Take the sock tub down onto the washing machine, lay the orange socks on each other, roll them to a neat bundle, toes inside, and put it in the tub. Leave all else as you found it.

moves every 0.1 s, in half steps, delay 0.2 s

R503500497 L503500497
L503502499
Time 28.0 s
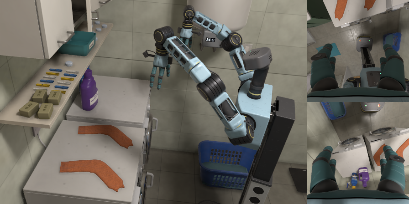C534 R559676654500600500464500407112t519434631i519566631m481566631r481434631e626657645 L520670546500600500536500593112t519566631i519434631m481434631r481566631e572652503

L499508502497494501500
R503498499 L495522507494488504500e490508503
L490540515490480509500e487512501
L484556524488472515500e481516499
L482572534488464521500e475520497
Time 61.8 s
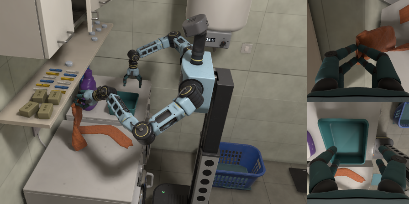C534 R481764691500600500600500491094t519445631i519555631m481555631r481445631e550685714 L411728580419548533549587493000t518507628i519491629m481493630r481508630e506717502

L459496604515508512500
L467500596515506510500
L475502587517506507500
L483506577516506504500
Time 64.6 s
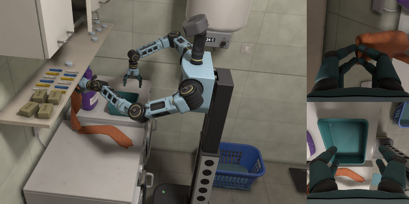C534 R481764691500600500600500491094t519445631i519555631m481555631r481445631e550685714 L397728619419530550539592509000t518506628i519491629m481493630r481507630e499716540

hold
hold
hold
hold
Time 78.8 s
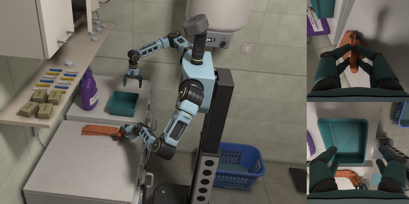C534 R481764691500600500600500491094t519445631i519555631m481555631r481445631e550685714 L474801597448565555544576452003t518498628i519479631m481479631r481498628e530738500

L520526476
L515518482
L511510489
hold
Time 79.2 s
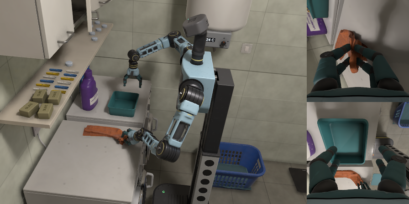C534 R481764691500600500600500491094t519445631i519555631m481555631r481445631e550685714 L478807593448565556544576453003t518498628i519479631m481479631r481498628e535739498

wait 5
L500498500
hold
hold
hold
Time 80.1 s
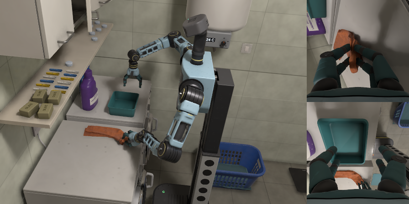C534 R481764691500600500600500491094t519445631i519555631m481555631r481445631e550685714 L480808591448565556544576453003t518498628i519479631m481479631r481498628e536739497

hold
L503496499t501479485i500541475m500539477
L503492499t501491493i500531484m500529486r500483487
L503486497497500497500t500517502i500507497m500506497r500512501
L504480495495500496500t500530503i500488500m500488500r500534503
L506476490492500493500t500535502i500483500m500484500r500537503
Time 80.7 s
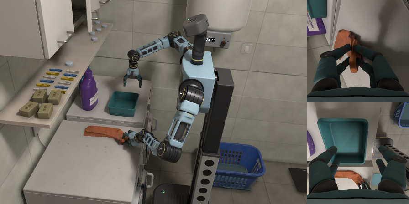C534 R481764691500600500600500491094t519445631i519555631m481555631r481445631e550685714 L479808592448565556544576453003t518498628i519479631m481479631r481498628e536739497

L512474485489500489500t500528500i500480501m500482501r500534501
L516472481484500485500t500513499i500490500m500490500r500515500
L521474478478500480500t500503500m500497500r500504500e458468486
L518472481475500477500
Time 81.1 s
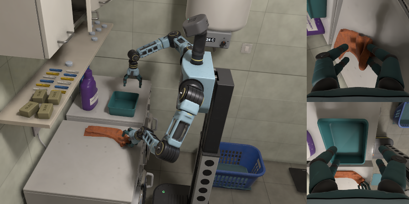C534 R481764691500600500600500491094t519445631i519555631m481555631r481445631e550685714 L480804590450569553547572450048t518532631i519468631m481468631r481532631e533737495

L511470487472500474500
L504468495470500471500r500499500
L499468502469502471500
L493472508469502471500
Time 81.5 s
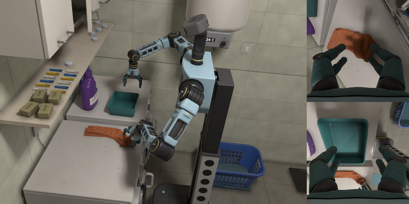C534 R481764691500600500600500491094t519445631i519555631m481555631r481445631e550685714 L483799587460582542556558440055t518536631i519465631m481465631r481536631e526732494

L485478511467500470500
L476486517469500471500
L471490519469500471500
L469492520470500471500
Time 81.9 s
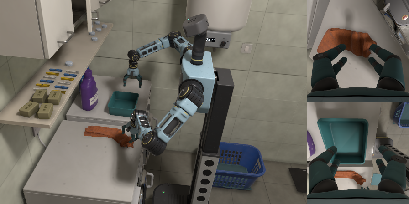C534 R481764691500600500600500491094t519445631i519555631m481555631r481445631e550685714 L482795588476594525564535431055t518535631i519465631m481465631r481536631e516729501

L469492518472500474500
L477494515478500480500
L485496511484500485500
L492498503
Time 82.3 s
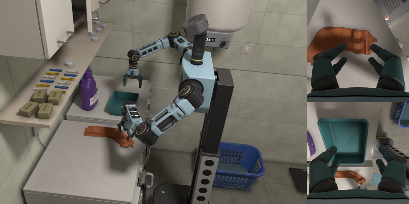C534 R481765691500600500600500491094t519445631i519555631m481555631r481445631e550685714 L477794591493600507568510427055t518535631i519465631m481465631r481536631e508727516

L498498499
hold
hold
hold
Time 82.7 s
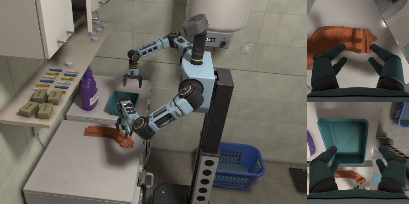C534 R481765691500600500600500491094t519445631i519555631m481555631r481445631e550685714 L475793592500600500568500427055t518535631i519465631m481465631r481536631e505726522

L499510508500502500500t500504500i500496500m500496500r500503500
L497524518500504500500
L492540531500506500500r500503500
L491552535499508502500
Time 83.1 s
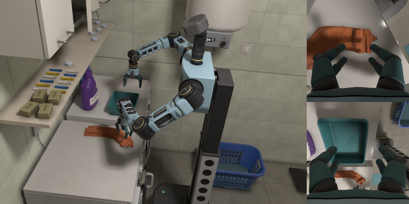C534 R481764691500600500600500491094t519445631i519555631m481555631r481445631e550685714 L475793592500600500568500427055t518535631i519465631m481465631r481536631e505726523

L493554529
L497548518
L502542507502502501500
L502536501
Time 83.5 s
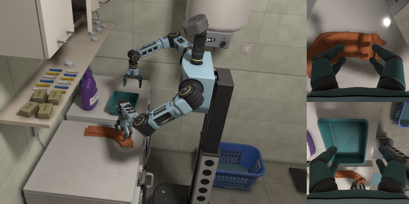C534 R481765691500600500600500491094t519445631i519555631m481555631r481445631e550685714 L473802598500600499565499424062t518539631i519461631m481461631r481538631e506728532

L501528498
L501520498
L503512499
Lr500501500
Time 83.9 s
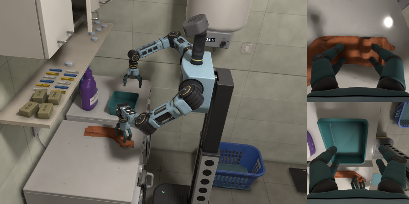C534 R481764691500600500600500491094t519445631i519555631m481555631r481445631e550685714 L473808600500600500564500423062t518539631i519461631m481461631r481538631e508730536

hold
L501504496
hold
Lt501499500
Lt500495500i500505500m500505500r500495500
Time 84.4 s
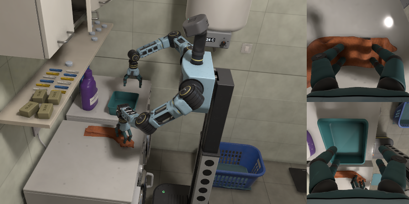C534 R481764691500600500600500491094t519445631i519555631m481555631r481445631e550685714 L473810600500600500564500423062t518539631i519461631m481461631r481539631e508730537

hold
L501504498t500495500i500505500m500505500
Lt500495500i500505500m500505500r500495500
Lt500495500i500505500m500505500r500495500
Lt500495500i500505500m500505500
Lt500495500i500505500m500505500r500495500
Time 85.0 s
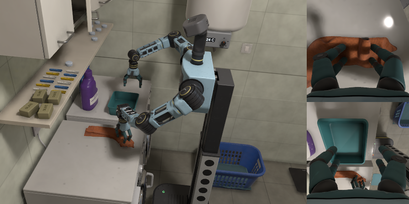C534 R481764691500600500600500491094t519445631i519555631m481555631r481445631e550685714 L473810600500600499564499423054t518535631i519465631m481465631r481536630e508730537

Lt500495500i500505500m500505500
Lt500495500i500505500m500505500r500496501
Lt500495500i500505500m500505500r500501501
Li500505500m500505500
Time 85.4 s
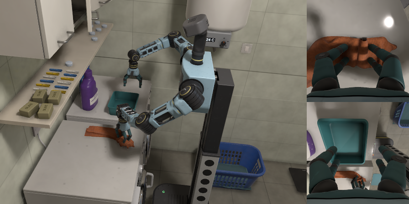C534 R481764691500600500600500491094t519445631i519555631m481555631r481445631e550685714 L473810600500600500564499423044t518531631i519470631m481470631r481532630e508730537

Lt500495500i500505500m500504500
Li500505500m500504500
Lt500496500i500505500m500504500
Lt500496500i500505500m500504500
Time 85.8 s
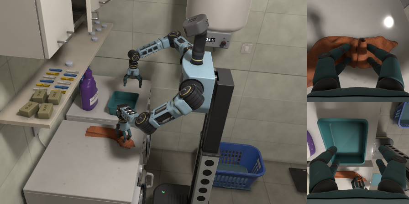C534 R481764691500600500600500491094t519445631i519555631m481555631r481445631e550685714 L473810600500600500564500423035t518527631i519475631m481475631r481532631e508730537

Lt500496500i500505500m500504500
Lt500496500i500505500m500504500
Lt500496500i500505500m500504500
Lt500495500i500505500m500504500
Li500505500m500499500
Lt500501500i500505500
Li500505500
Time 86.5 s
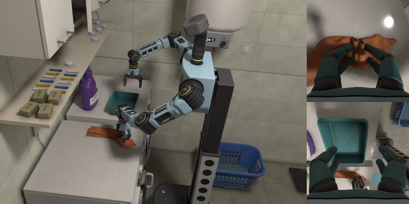C534 R481764691500600500600500491094t519445631i519555631m481555631r481445631e550685714 L473810600500600500564500423020t518520631i519485631m481483631r481532631e508730537

Li500505500
Li500505500
Li500506499
Li500506499
Li500506499
hold
Li500506499
hold
Li500506499
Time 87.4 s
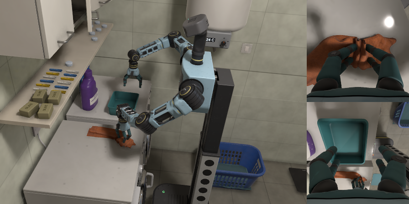C534 R481764691500600500600500491094t519445631i519555631m481555631r481445631e550685714 L472810600500600500564500423013t518522631i519493632m481481631r481532631e508730537

Lt501496499i500508496m500506498r500493499
Lt501485495i500523487m500522491r500476494
Lt500475489i500534474m500535481r500461485
Lt500472487i500537470m500535478r500461482
L501504498i500538469m500525483
L500502500
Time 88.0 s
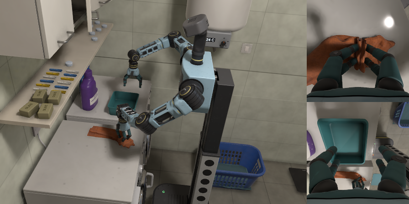C534 R481764691500600500600500491094t519445631i519555631m481555631r481445631e550685714 L473810600500600500564500423007t518520630i519497631m481495626r481518628e508730537

L497502501t501473487
L497502501
L497502503
L497502503
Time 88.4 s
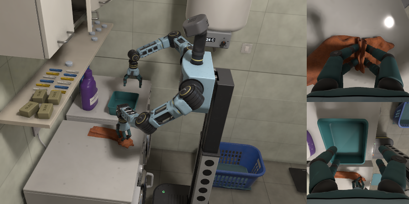C534 R481764691500600500600500491094t519445631i519555631m481555631r481445631e550685714 L472810600500600500564500423006t518519630i519497631m481496626r481517628e508730537

L497502503
L497502503
L499502504
L497502503
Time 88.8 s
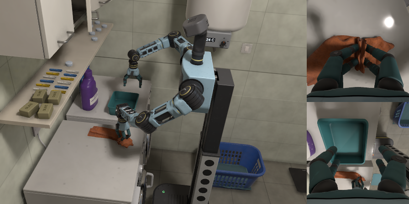C534 R481764691500600500600500491094t519445631i519555631m481555631r481445631e550685714 L472810601500600500564500423006t518519630i519497631m481496626r481517628e508729538

L497502503
L497502503
L499502504
L497502503
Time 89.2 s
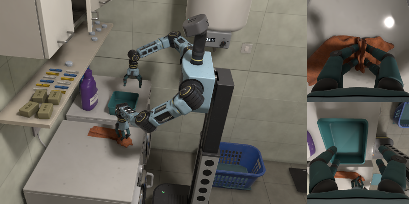C534 R481764691500600500600500491094t519445631i519555631m481555631r481445631e550685714 L471810602500600500564500423006t518519630i519497631m481496626r481517628e508729540

L497500503503500503500
L497494503508500507500
L497486501516500515500m500525483
L497476501524500520500e496504434
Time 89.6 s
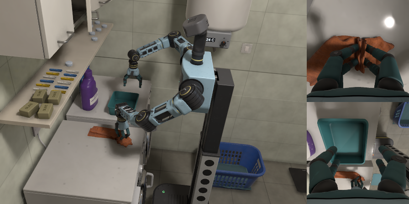C534 R481764691500600500600500491094t519445631i519555631m481555631r481445631e550685714 L470810603500600500564500423006t518519630i519497631m481496626r481517628e508729541

L500466500531500525500r500472485
L500462500534500528500
L500462500536500529500m500526482
L499464502538500530500i500539468m500526481r500472485
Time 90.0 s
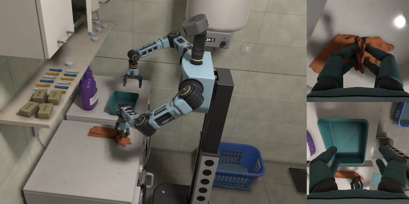C534 R481765691500600500600500491094t519445631i519555631m481555631r481445631e550685714 L469807604489599512563516424006t519519629i519497631m481495627r481516628e508730531

L502470501538500530500t500474488m500527481
L503476499538500530500i500540467
L503480499536500529500
L503482497536500529500i500541466m500528480
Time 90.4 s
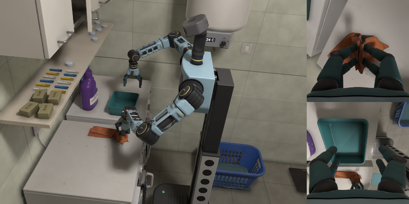C534 R481764691500600500600500491094t519445631i519555631m481555631r481445631e550685714 L468801605474592530558540429006t519518629i519496632m481494627r481515628e511732517

L503484497536500529500t500475488
L503486497536500529500m500529479r500473485
L503490497529500524500i500542465
L503492499521500517500
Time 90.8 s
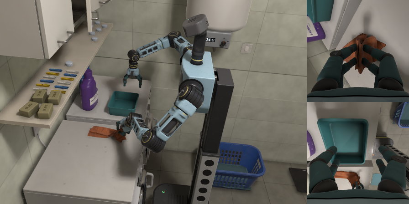C534 R481764691500600500600500491094t519445631i519555631m481555631r481445631e550685714 L468796605457575551548567443005t518516629i519494633m481493628r481514627e519735508

L501494498513500511500
Li500543464m500530478
hold
hold
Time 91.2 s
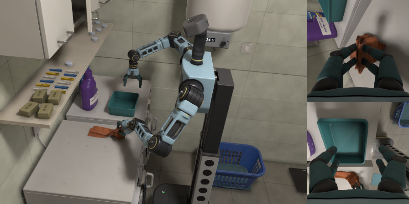C534 R481764691500600500600500491094t519445631i519555631m481555631r481445631e550685714 L468795605449561561539579453005t518515628i519494633m481493628r481514627e526738505

L503500497
hold
L505496493
L508494490
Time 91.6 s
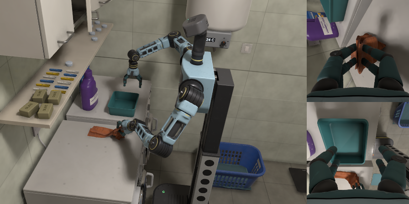C534 R481764691500600500600500491094t519445631i519555631m481555631r481445631e550685714 L468795605449560561538580453005t518515628i519494633m481493628r481514627e526739505

L513496484
L517500479
L521510474
L524520473
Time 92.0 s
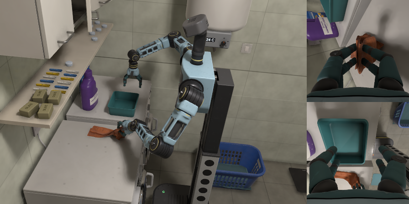C534 R481764691500600500600500491094t519445631i519555631m481555631r481445631e550685714 L469794604449560561538580453005t518515628i519494633m481493628r481514627e527738503

L521526474501500498500
L520530476499500497500
L520530478497500497500
L520532478
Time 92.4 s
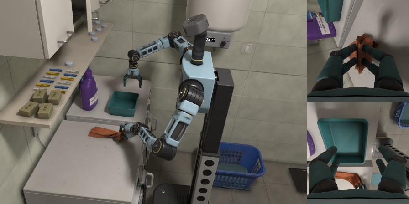C534 R481764691500600500600500491094t519445631i519555631m481555631r481445631e550685714 L473798599449561561539580454005t518515628i519494633m481493628r481514627e531739500

L520532478497500497500
L520532478497500497500
L516526481496500499500
L512518485496500499500
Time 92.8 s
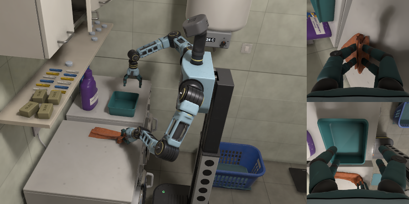C534 R481764691500600500600500491094t519445631i519555631m481555631r481445631e550685714 L476804596450563560540578452005t518515628i519494633m481493628r481514627e533739499

hold
L504504495
hold
hold
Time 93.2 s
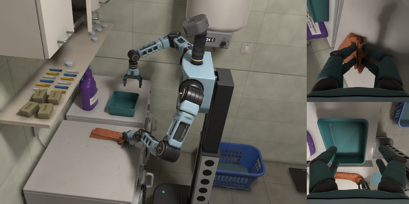C534 R481764691500600500600500491094t519445631i519555631m481555631r481445631e550685714 L478807594451564559541576450005t518515628i519494633m481493628r481514627e535740498

hold
L503496499t500480491i500538470m500526482r500477488
L503492499498500499500t500496499i500514489m500506496r500494498
L501484496497500497500t500516502i500481498m500479502r500516503
L504478495493500495500t500523503i500469498m500470503r500524504
L509472488490500492500t501524502i500464498m500467502r500527503e472476485
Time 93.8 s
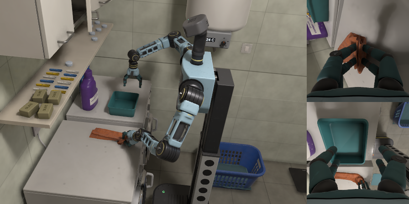C534 R481764691500600500600500491094t519445631i519555631m481555631r481445631e550685714 L478806594451565558541576450007t518516629i519493632m481492629r481514627e535739498

L515472482485500488500t500514500i500476499m500480500r500517501
L518470477479498481500t500504500i500490499m500492500r500507500
L520470478475500477500t500499500i500499500r500501500
L515466484470500473500m500501500r500499500
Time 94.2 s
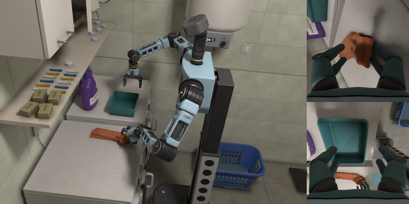C534 R481764691500600500600500491094t519445631i519555631m481555631r481445631e550685714 L479802592455572553546570445063t519540631i519461631m481461631r481539631e531736496

L507464492466500472500
L500466500465498469500t500499500
L493472506467494470500
L484480513470486471500
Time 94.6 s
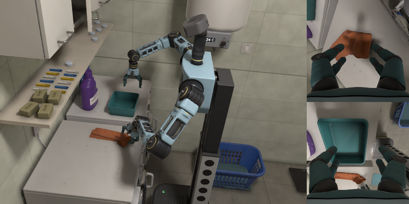C534 R481764691500600500600500491094t519445631i519555631m481555631r481445631e550685714 L482796589467586539556551434061t519539631i519461631m481462631r481539631e523731496

L477486519472480472500
L472492523475476471500
L468494526475472471500
L469496524476472473500
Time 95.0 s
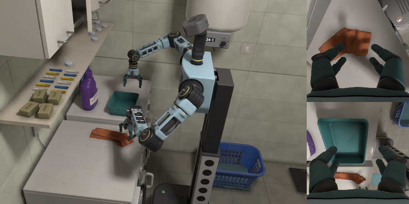C534 R481764691500600500600500491094t519445631i519555631m481555631r481445631e550685714 L479794591481596520569527433060t519538631i519462631m481462631r481539631e514730506

L472498523479474477500
L476498517483480483500
L485498511488486487500
L494498504494492493500
